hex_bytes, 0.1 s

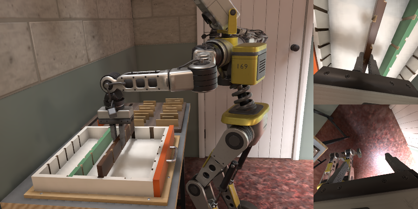R 354 245 1717, 0 100 0, 58 0 82, 110. L -155 388 846, 0 100 0, -99 0 16, 15. Base. Camera 455, -2 30 95, 100 6 0

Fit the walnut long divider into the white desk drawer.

800800800800800800000801803885800800800FEE800800800
